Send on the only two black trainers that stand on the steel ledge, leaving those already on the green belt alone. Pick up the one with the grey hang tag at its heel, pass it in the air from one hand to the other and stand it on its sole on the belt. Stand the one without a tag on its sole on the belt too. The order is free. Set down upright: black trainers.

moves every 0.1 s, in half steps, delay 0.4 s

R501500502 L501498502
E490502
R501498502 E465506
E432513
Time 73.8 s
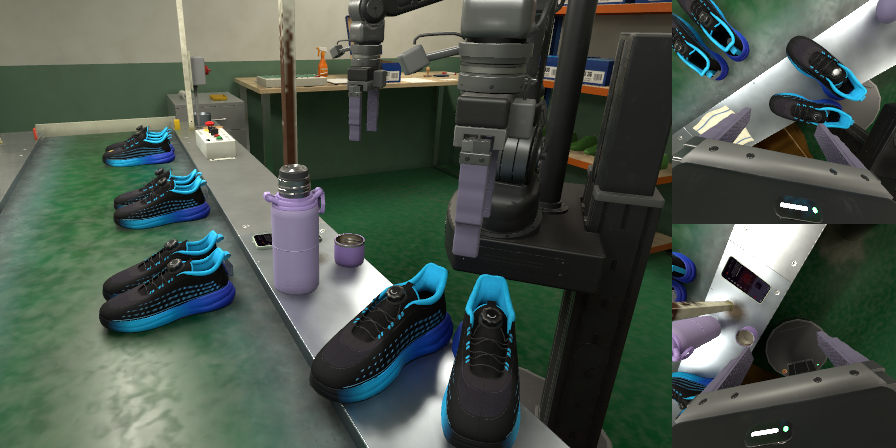C522 R517560542500600500536500593110e594477574 L541554382500600500536500593110e575476459

E401518
E383522
E382522
E400519
E432513
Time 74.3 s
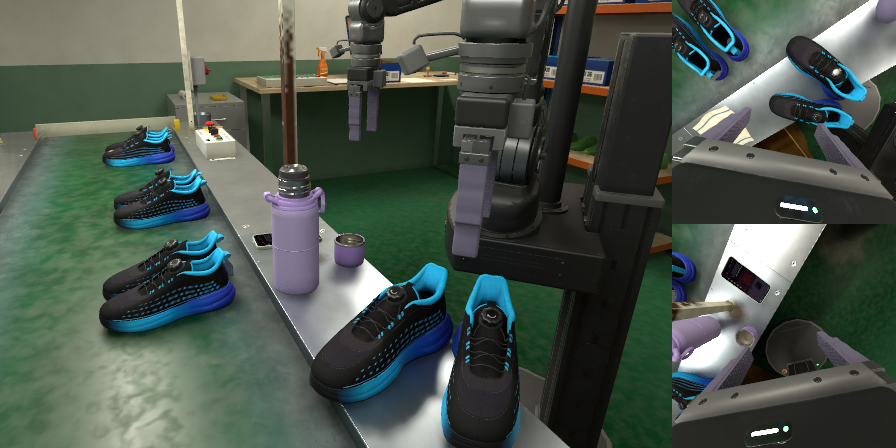C522 R517560542500600500536500593110e594477574 L541554382500600500536500593110e575476459

hold
hold
hold
hold
hold
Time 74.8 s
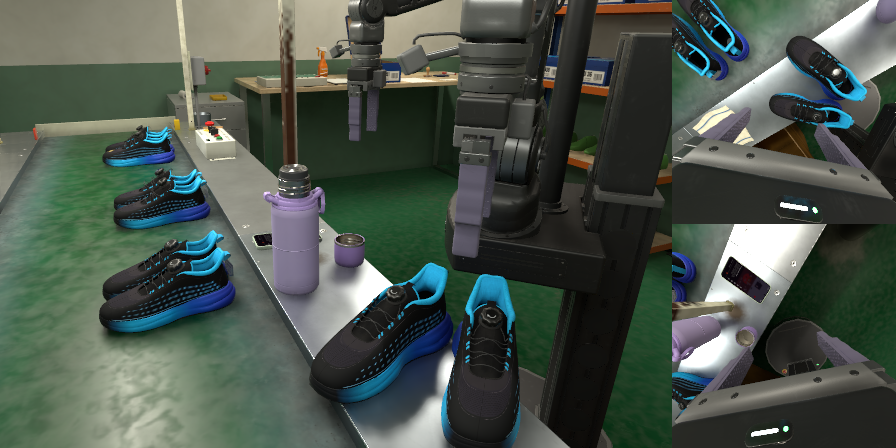C522 R517560542500600500536500593110e594477574 L541554382500600500536500593110e575476459

hold
L496512487498492498500
L490532470499484496500
L485556458499476496500
L482572451497470494500
L484578454497466492500
L489576462499464492500
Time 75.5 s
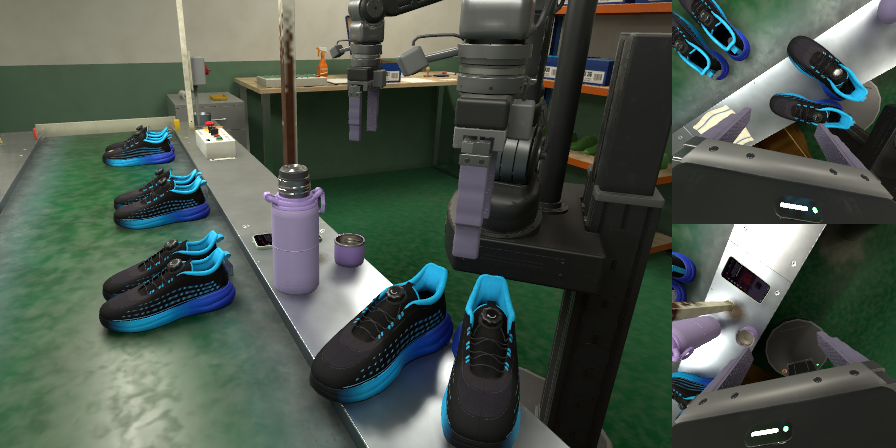C522 R517560542500600500536500593110e594477574 L541556380501600500532500595110e573477456

L493568473499462494500
L498560482497464494500
L503550490499464492500
L506544499501464492500
L509538505501464492500
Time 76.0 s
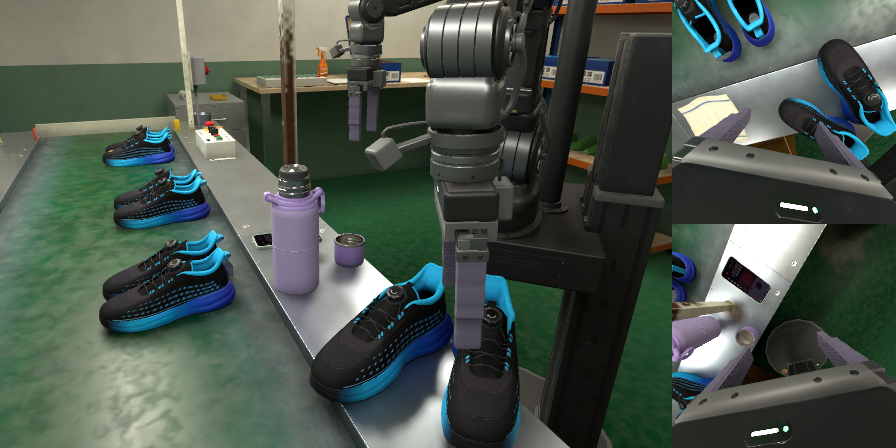C522 R517560542500600500536500593110e594477574 L536576368509600501502499600110e565484440

L513532512501464494500
L516524520501464494500
L519518527503464494500
L522512533505464495500
L523506539505464495500
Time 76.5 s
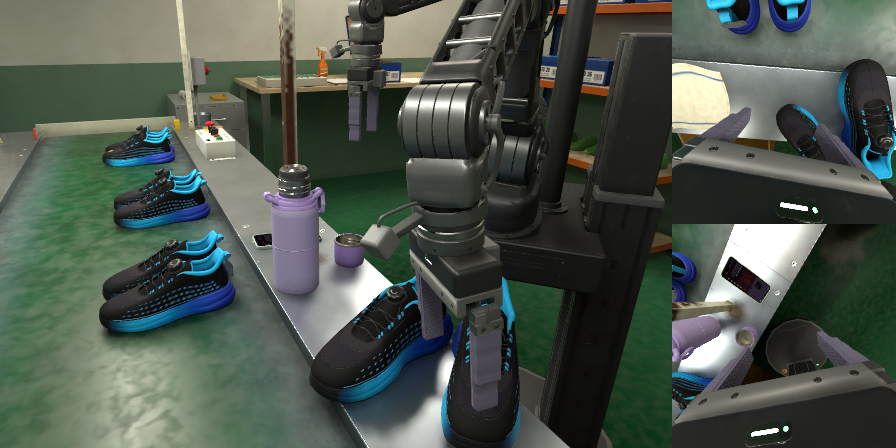C522 R517560542500600500536500593110e594477574 L537588367515599505471500596110e561489434

L524500546505464495500
L528494550505464495500
L531490556505464495500
L532486563507464495500
L536480567506462497500
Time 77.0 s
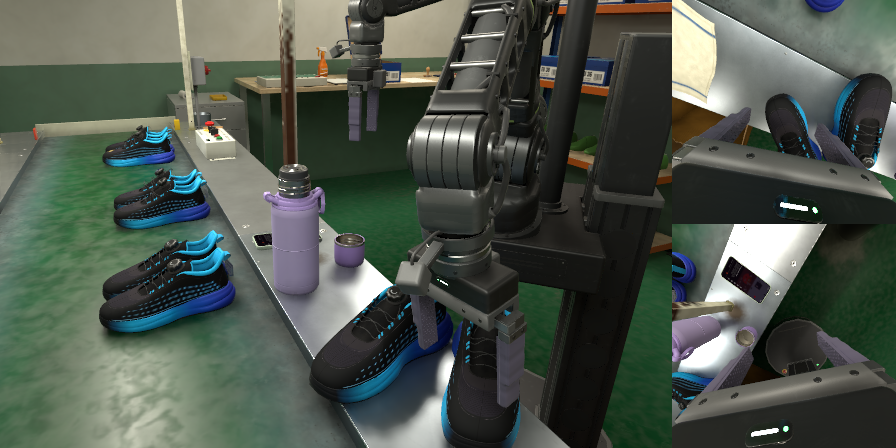C522 R517560542500600500536500593110e594477574 L543594375517597514437500577110e562488435

L537476569506462497500
L537474571506466497500
L536476567506468497500
L528488552506474499500
L518500535504482499500
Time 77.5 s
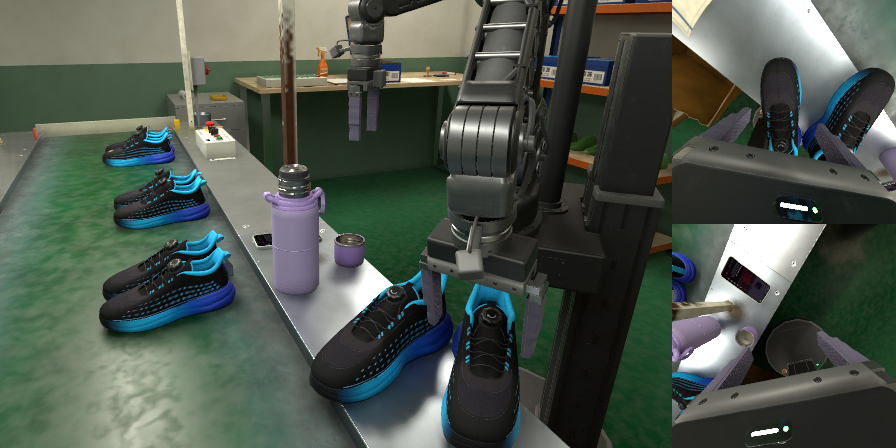C522 R517560542500600500536500593110e594477574 L551590392514596525413500550110e568481445

L510504517
hold
hold
hold
hold
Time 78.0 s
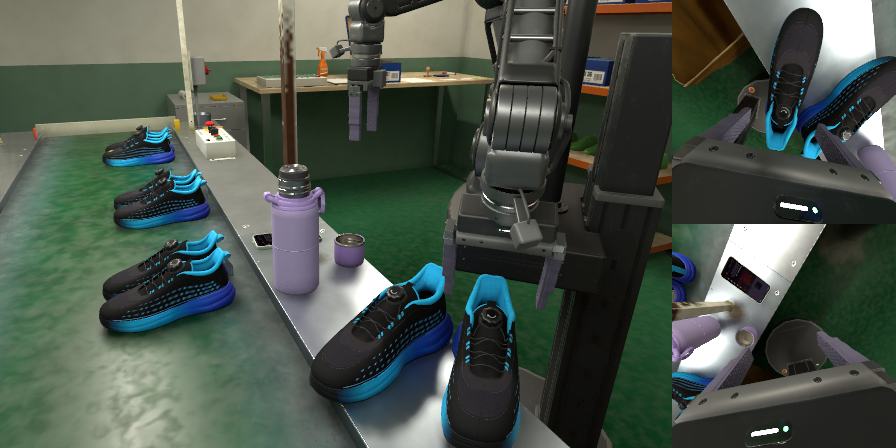C522 R517560542500600500536500593110e594477574 L558587406509594532404500528110e573478453

L502498502
hold
L503496504
hold
L502498502
hold
L502504500
L504524502
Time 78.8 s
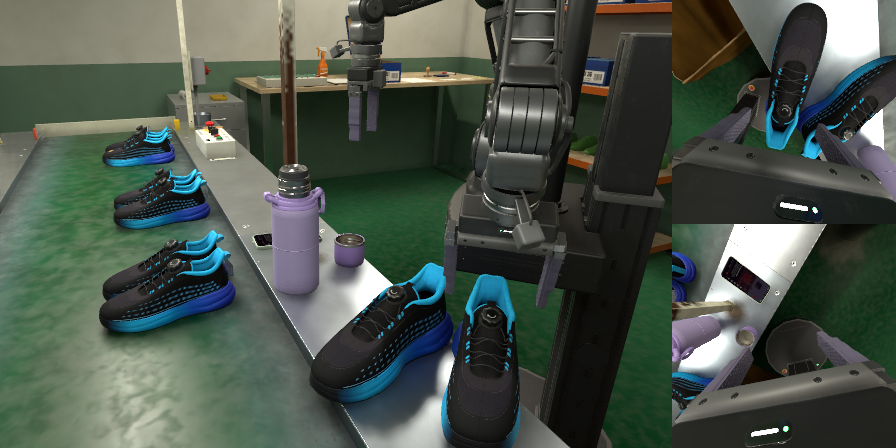C522 R517560542500600500536500593110e594477574 L558587406510594532404500528110e573478453

L503548504
L503570504
L505580505
L503574504
L502562502
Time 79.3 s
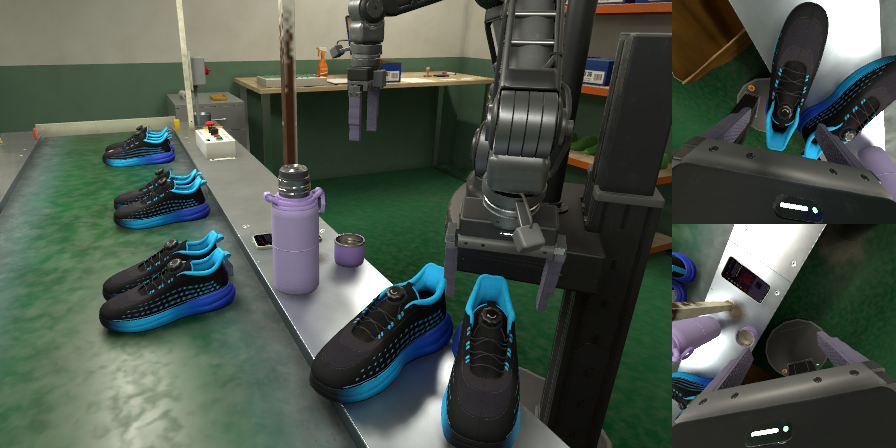C522 R517560542500600500536500593110e594477574 L559591406510594532404500528110e572479450

L502546502
L502532500
L502514500
hold
hold
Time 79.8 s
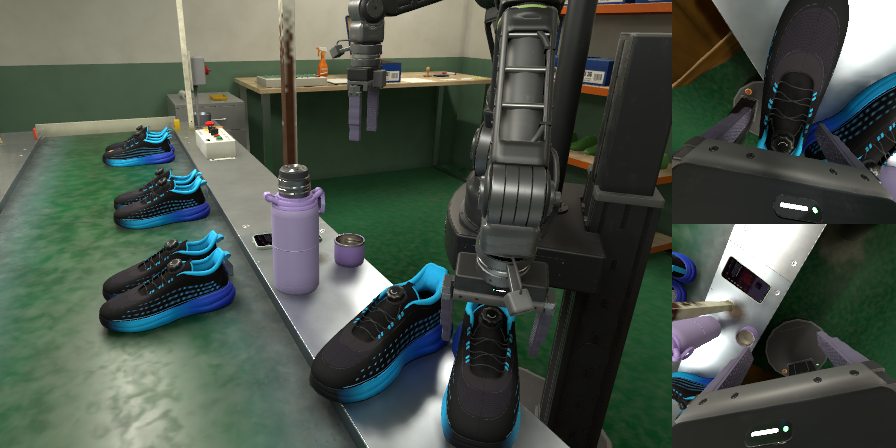C522 R517560542500600500536500593110e594477574 L559611407510594532404500529110e566484440

L500498502500500500460
L500500502500500500460
L502500500500500500460
L502498500
hold
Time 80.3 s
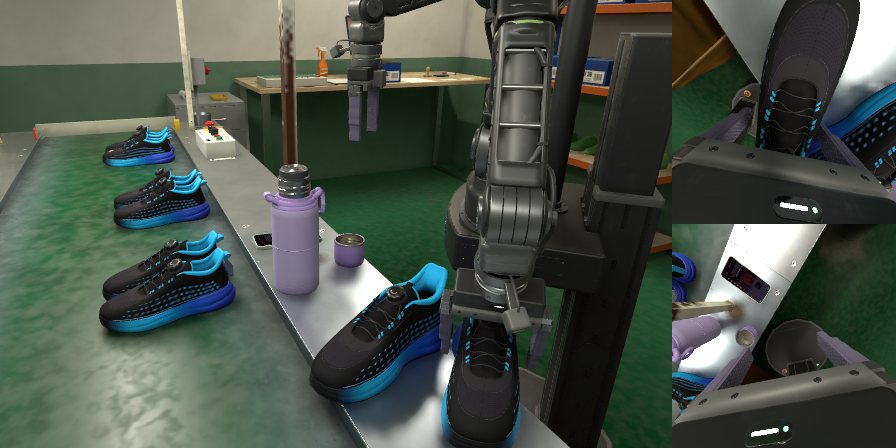C522 R517560542500600500536500593110e594477574 L559614407510594532404500528110e566485438

L502498502500500500460
L502498502500500500460
L502498500500500500460
L502498500500500500490
L502498500500500502490
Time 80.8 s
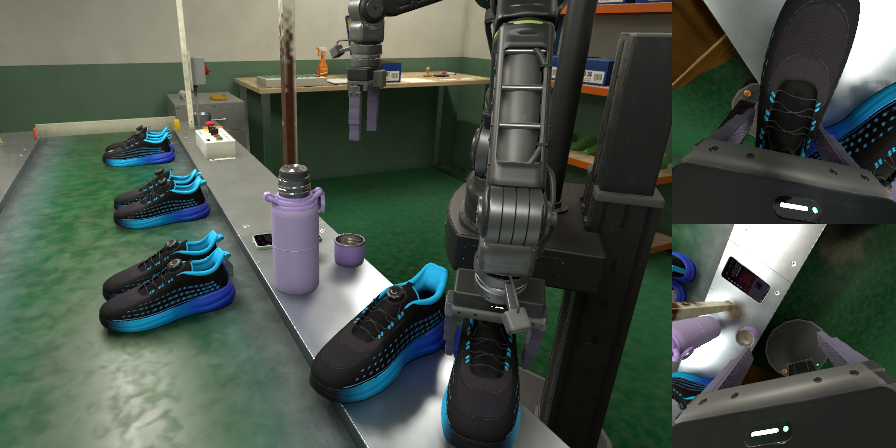C522 R517560542500600500536500593110e594477574 L559614407510594532404500528088e565485438

L502498502500500502490
hold
hold
hold
hold
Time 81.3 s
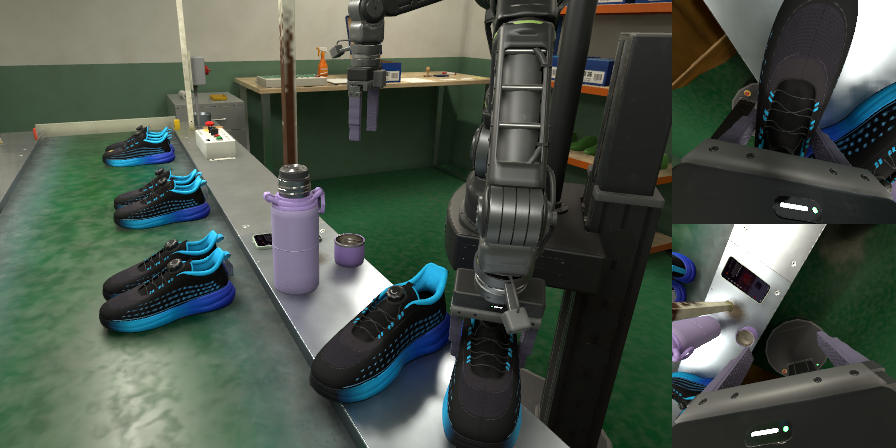C522 R517560542500600500536500593110e594477574 L559614407509594532404500528081e566485438

L500478500
R502498502500498502500 L500452500
R500500502500492502500 L500426500500502500500
R498502500499486504500 L498408500
R492506497501478506500 L492404497500506500500
R490510497503470510500 L488412498500508500500e511484540
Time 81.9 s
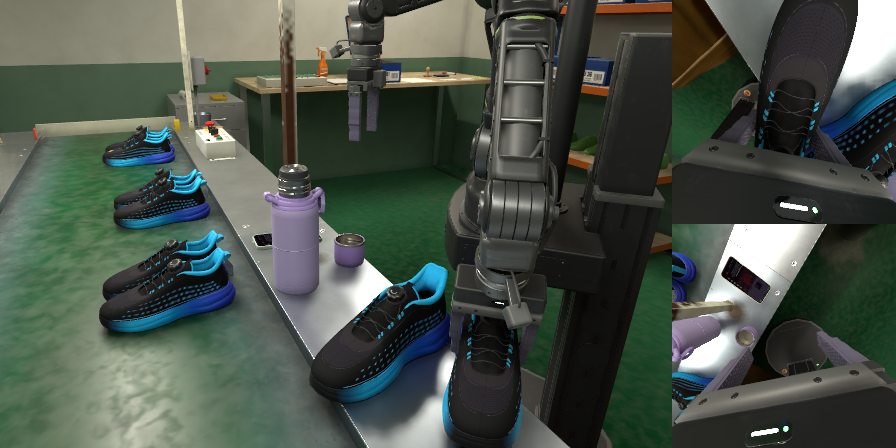C522 R517560542500600500535500594110e594477574 L559609407509594532404500528081e567483441

R488514496502464512500 L486430502500508500500e504490531
R488514496500464512500 L485448508500506500500
R490512499500464512500 L482460516502506500500
R490512501500466512500 L482466518500506500500
R492512501498466512500 L483472522500506500500
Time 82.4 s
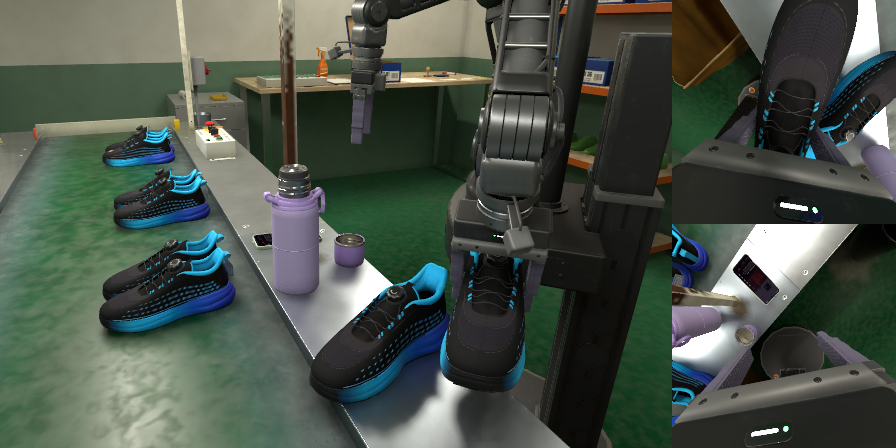C522 R515562541493600501512500599110e595477575 L557586406511594531406500534081e573477454

R494510501496464514500 L482478530500506500500
R496508501496464514500 L480482534
R496508503496466514500 L479484540500504500500
R498506504494466513500 L480488546
R499506506494466513500 L479490552502502500500
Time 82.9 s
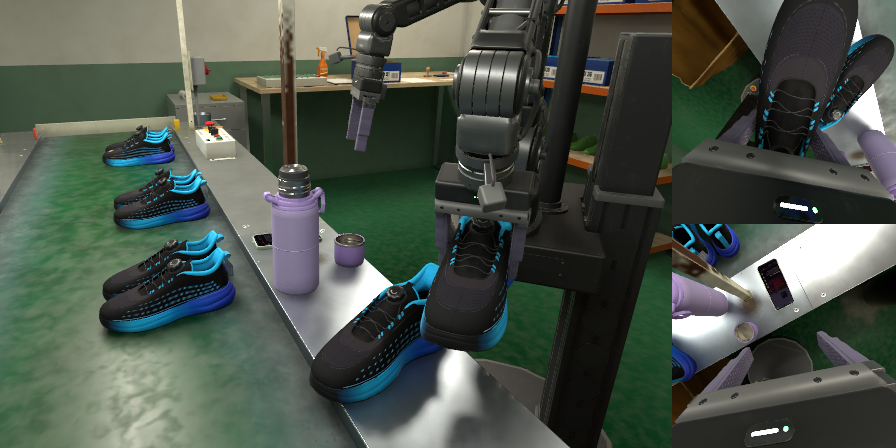C522 R512566541483598496482500598110e597477577 L552578411513594531408500538081e575476458

R501504508492466513500 L478492558
R503502506490466513500 L478496564
R507500509490468513500 L477498572
R509500511490468513500 L476500580
R510498513488466513500 L475502587
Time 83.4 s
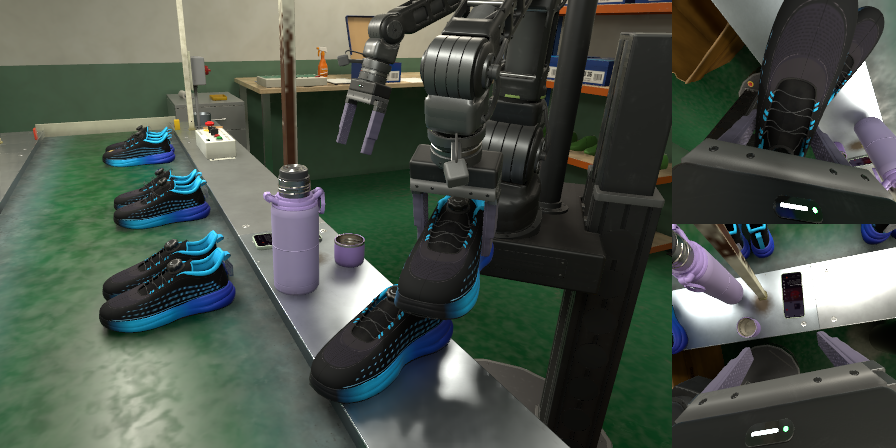C522 R511568541473595483448500585110e604477584 L545575425514594530409500541081e579475466

R512496516486466512500 L474504593
R516494518487468510500 L475506600500498502500e525504538
R518492518487470510500 L476506604500496502500e523504537
R518490518487472510500 L476508604502494500500e525504527
R520488519487474508500 L478510606502494500500e522506519
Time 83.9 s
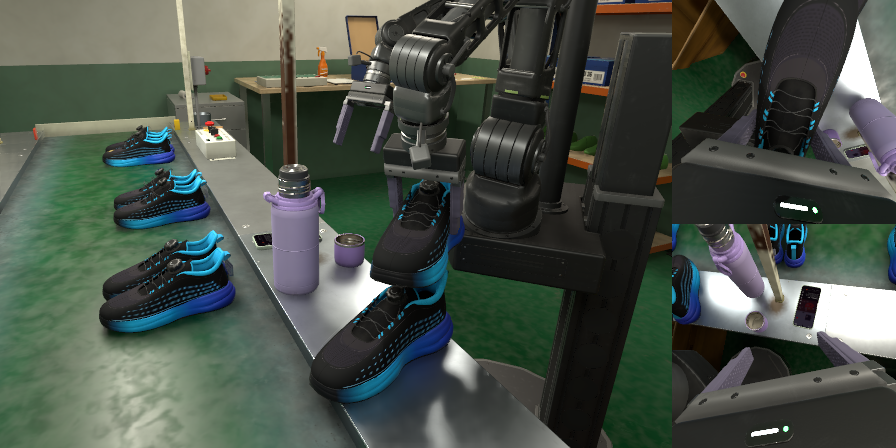C522 R513568544470588464424501565110e610478590 L538576447514594530409501541081e586474475

R522488519487478506500 L478510606502494502500
R522488519487480506500 L480508606502494502500
R522488519487480506500 L480510604502492500500
R522486519487482504500 L480510604502492500500
R524486519487484504500 L480510606502492502500e494498501
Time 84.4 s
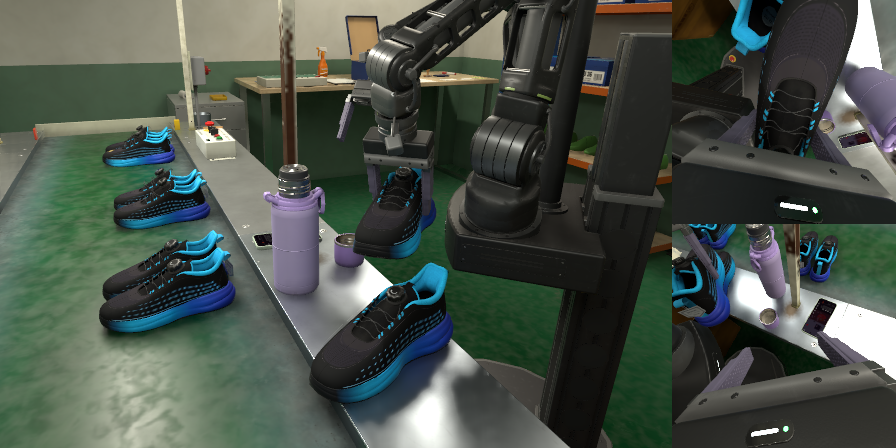C522 R518565550474580446410500544110e613478593 L532580476513595530407501537081e593476483

R524486517489486505500 L482510607504492502500e488498502
R524486517490488503500 L482510605504490501500e480498499
R524486515488488502500 L485508603502490500500e474498501
R521490511490490503500 L486506591502490502500e475496505
R517494506492494501500 L488504575504492502500e477498507
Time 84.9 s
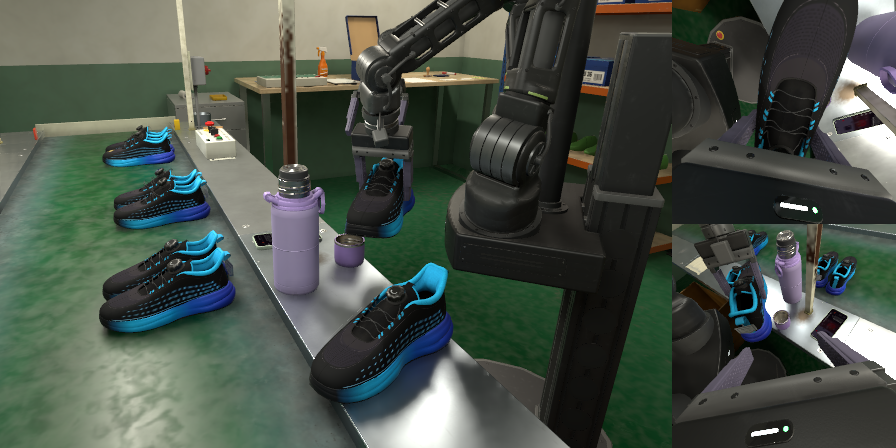C522 R524562555480572433404500529110e615479594 L527583505510595531405501530081e592476483

R511502495494496501500 L491502553504494501500
R506508489496498499500 L494500533502494500500
R503506490498498500500 L496498516
hold
hold
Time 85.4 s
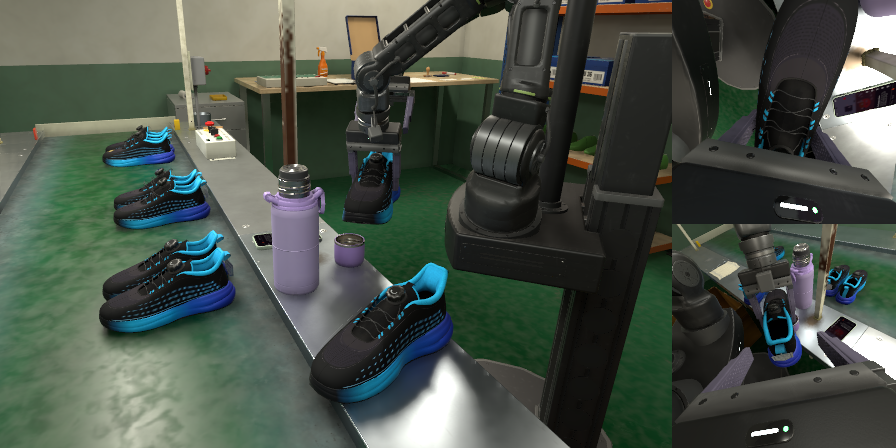C522 R529560558484565426402500521110e615479595 L524586527508594532403501522081e586475485

L500496498
hold
hold
R502498498 L500498498
R502498496 L499498496
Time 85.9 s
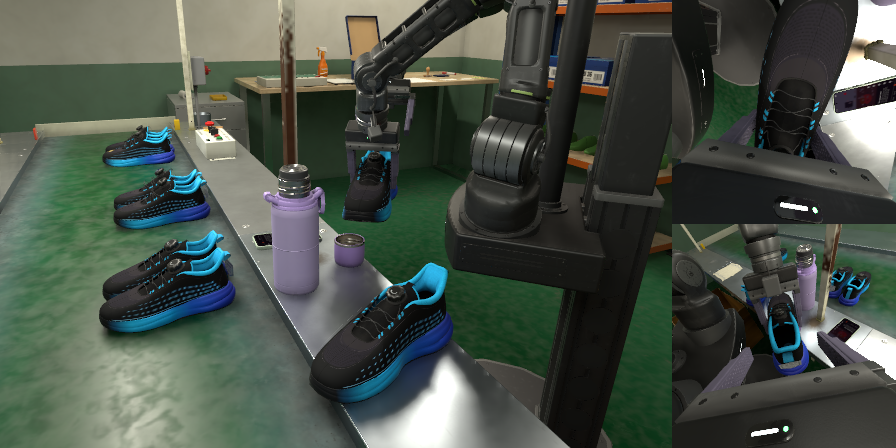C522 R529561556484564425402500521110e614479595 L523586529507594533402500521081e586475486

hold
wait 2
R498512484
R494528465
R491542448
R490548440
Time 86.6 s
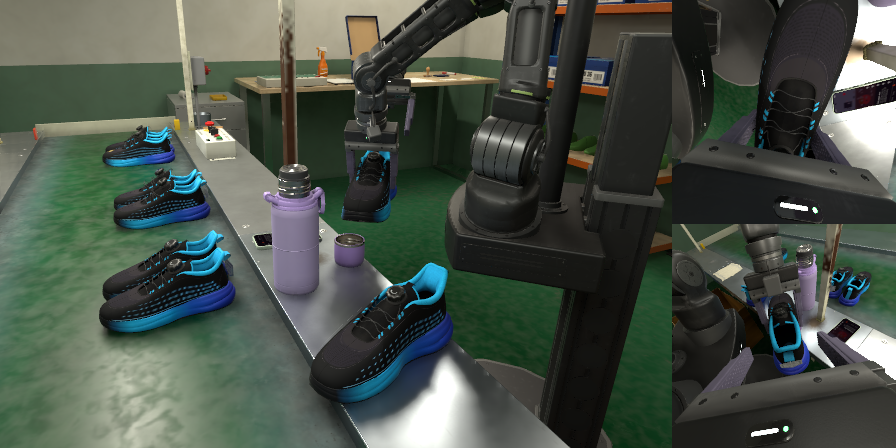C522 R529561556484564425402500521110e614479595 L523586529507594533402500521081e585475486

R489548442
R491544446
R494536455
R494528465
R495522473
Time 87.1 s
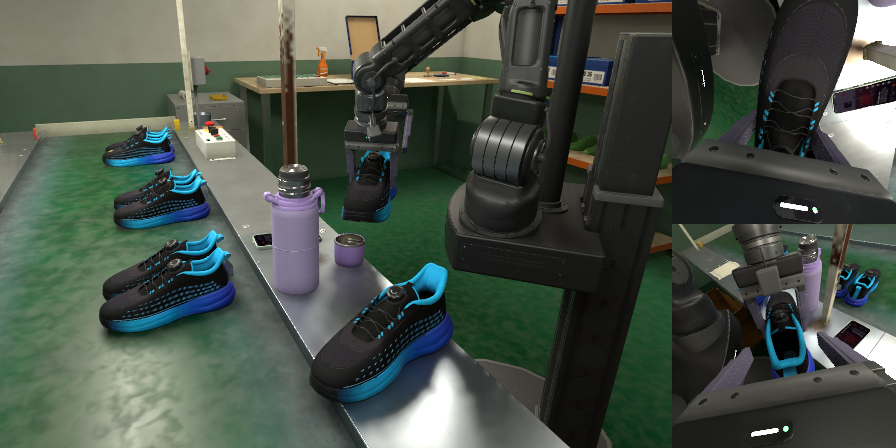C522 R526572543485564425402500520110e606480594 L523586529507594533402500521081e585475486

R498514482
R499506490
hold
hold
R502498500500500500460
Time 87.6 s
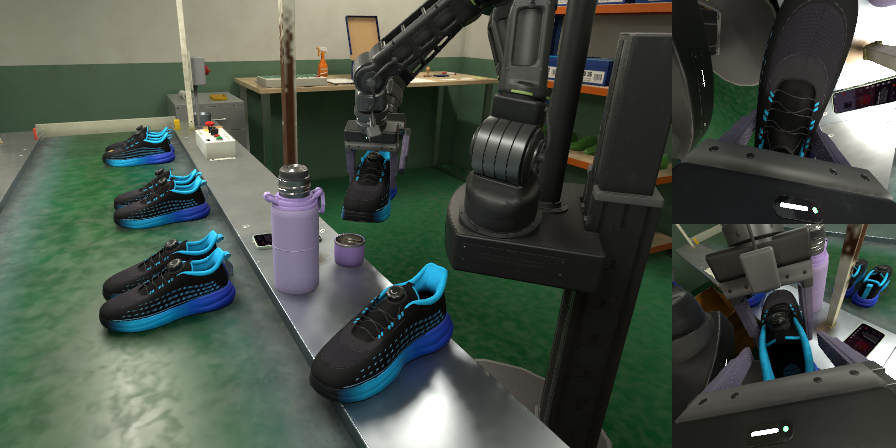C522 R524580534485564425402500520110e598480593 L523586529507594533402500521081e585475486

R502498500500500500460
R502500500500500500460
R502500498
R502498498500500500460
R502498498500500500460
R502498500500500500460
R502500498500500500460
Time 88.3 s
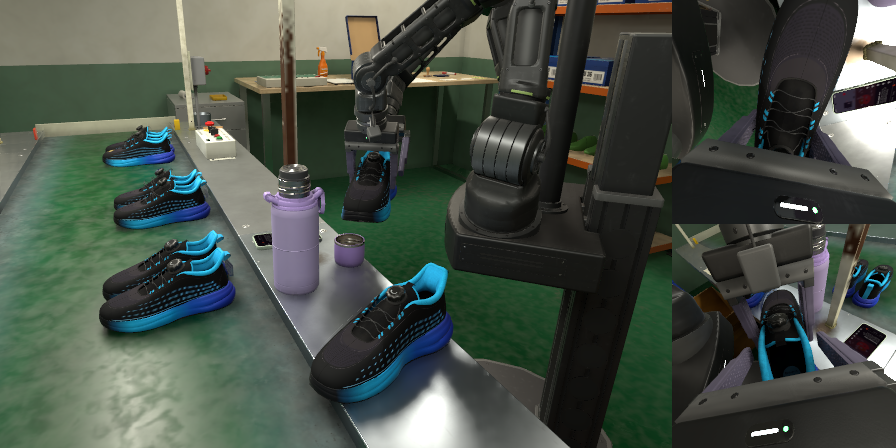C522 R524580534485564425402500520099e598480593 L523586529507594533402500521081e585475486

R502500498500500500490
R504498499500500500490
R504498499500500500490
hold
hold
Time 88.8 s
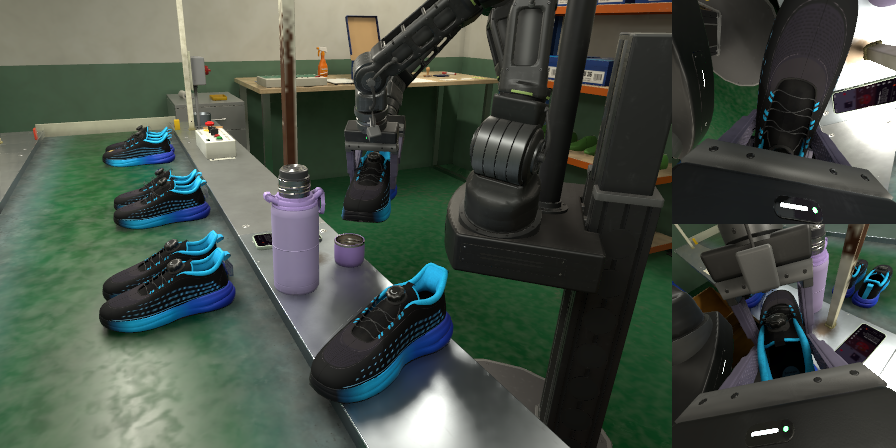C522 R524580534484564425402500521078e598480593 L523586529507594533402500521081e585475486

hold
hold
L500498500500500500529
hold
hold
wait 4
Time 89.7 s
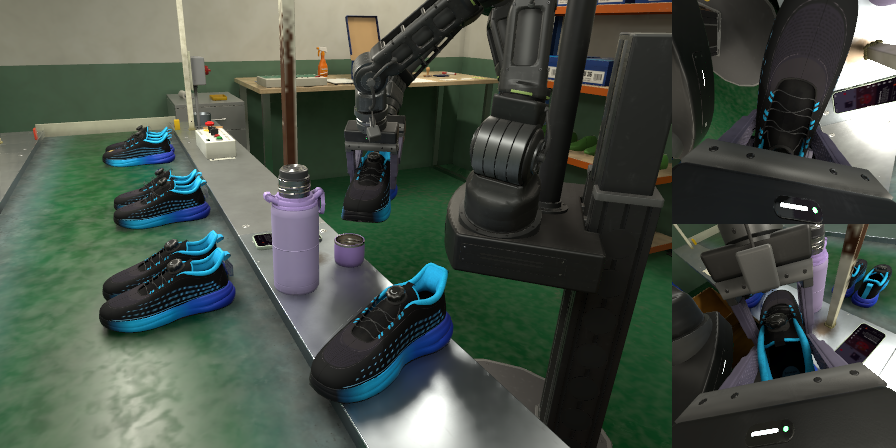C522 R524580534484564425402500521078e598480593 L523586529508594533402500522081e585475486

hold
L503488494
L500466486
L497442479
L496424471
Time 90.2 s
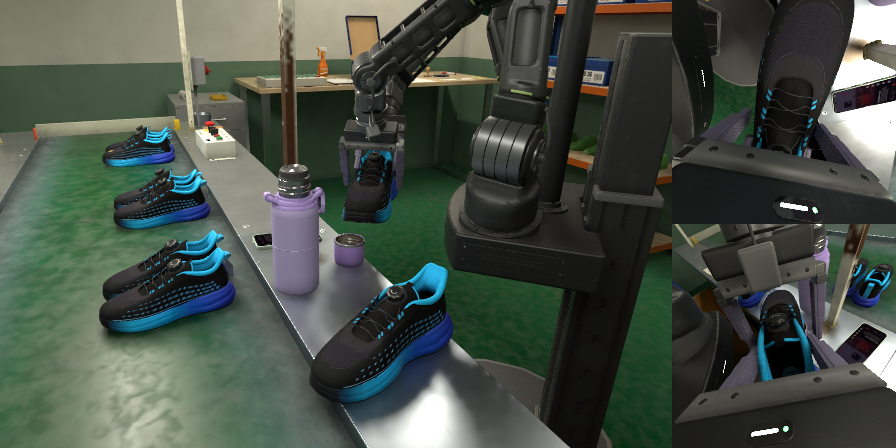C522 R524580534484565425402500521078e598480593 L523586529507594533402500521110e585475486

R501490508 L497420457
R497478522 L498424441498502500500
R490470543 L500446423494506501500e526506503
R481470570498502500500 L506482406490512503500e516504504
R469474587498506500500 L513508399488516502500e508502497
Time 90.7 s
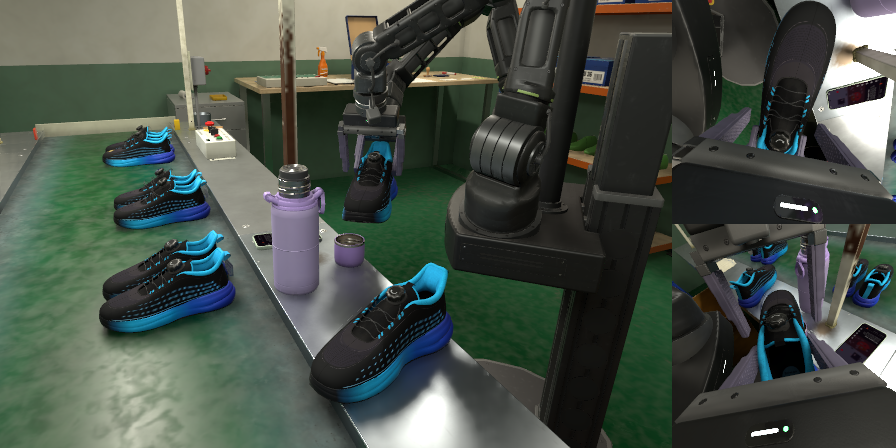C522 R524580534484565425402500521078e598480593 L522575525507594533402500521110e592476485

R456480591500510502500 L515522397486518502500e504502497
R440486587500514502500 L514528395485520504500e500500498
R425492577500518500500 L512528395485518504500e498500498
R411500563500520500500 L512526395485518504500e496500498
R401506546500524502500e442522499 L512526395485518504500
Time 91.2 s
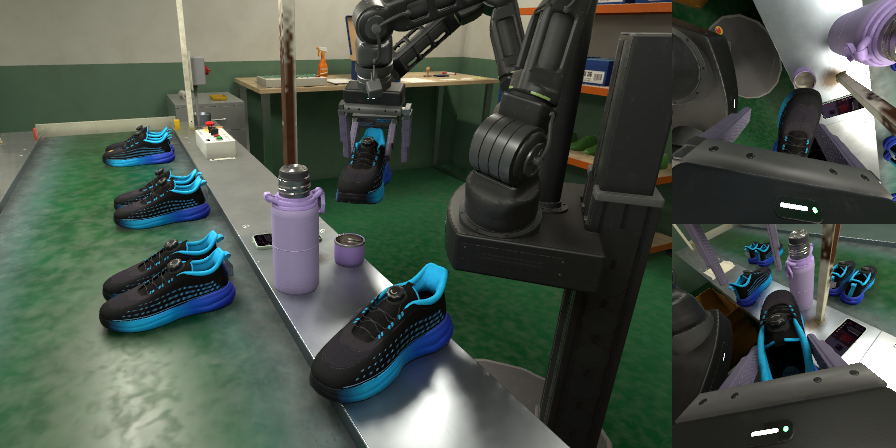C522 R519573551483564426403501523078e599481596 L523565501508596526405499530110e600477484

R395512529500528502500e440522494 L509526396487518506500
R392516510500528502500e440524492 L509524396487518506500
R390520494500528502500 L510524394485518506500
R393524482500530502500 L508524394485520508500
R397524473500530502500 L506522394487520508500
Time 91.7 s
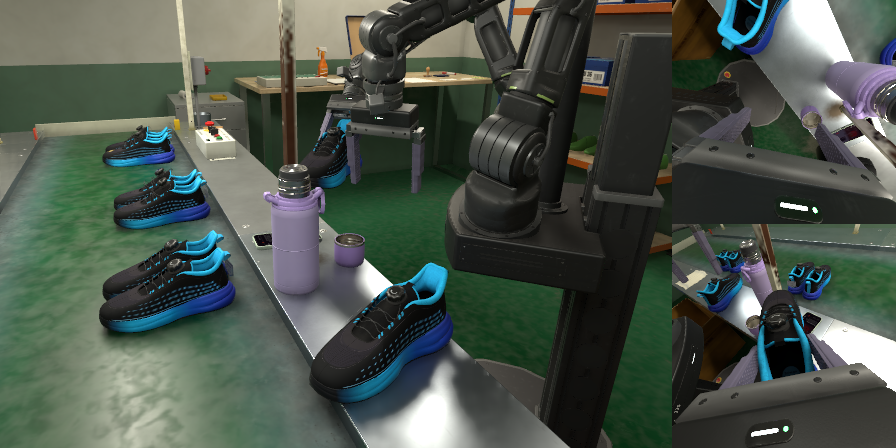C522 R498573568471565429408501538078e588486597 L526571475507599514411500545110e599477483

R400524463500528502500 L506522394487520508500
R403528457500528500500 L503526398485520508500
R407530452500528500500 L502528405485518510500
R410530446500528502500 L500530421489516509500
R413530442498526502500e448540447 L501530444491514507500
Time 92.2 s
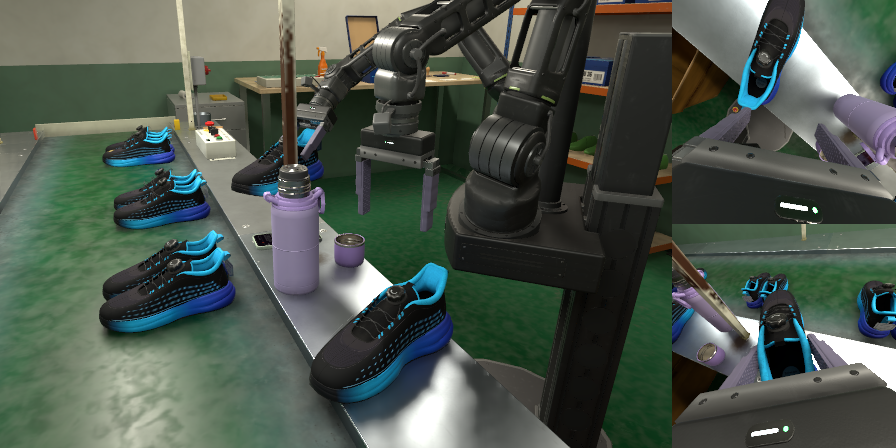C522 R465580566452565441423500563078e569495592 L527578445500600502421499561110e595476477

R415532441498526502500 L500522466493508505500
R419534439500526502500 L502510486
R423534440500526502500
R425536438500526502500 L502498500
R429538438500526502500
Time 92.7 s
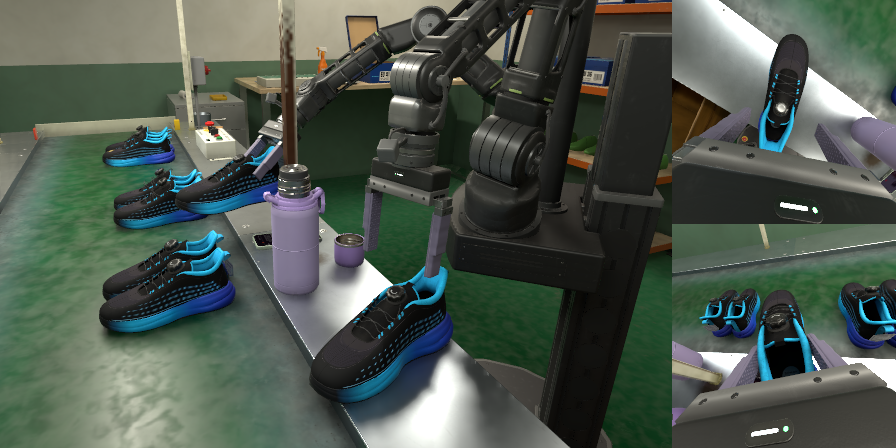C522 R440590553439565455441501581078e554506579 L527586424493600494431499572110e591475471

R437536441500524502500
R448534447499520504500
R457532456499518504500
R468532466500514502500
R479530473500510502500
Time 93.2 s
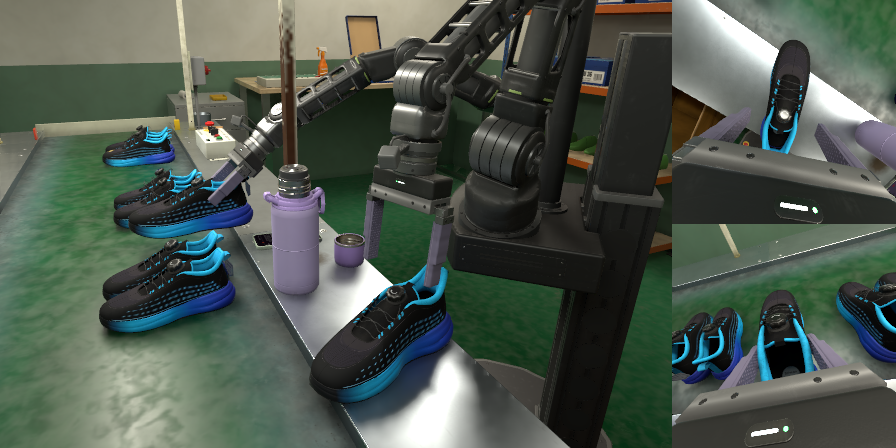C522 R419601536430565471462501593078e543525556 L527587423492599493431500573110e590475471

R488524484499506504500
R495518493499504504500
R500510498
hold
hold
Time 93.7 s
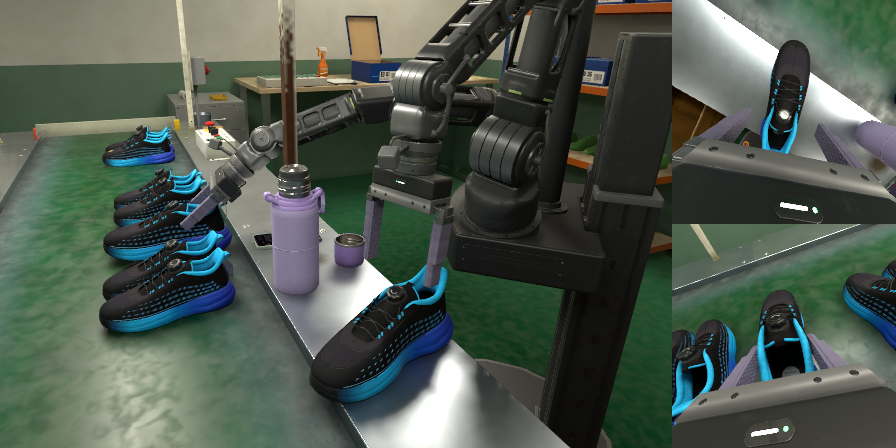C522 R410611527427565481475500597078e541545547 L527587423492599493431500573110e591475471

hold
hold
L504498502
hold
L504498502
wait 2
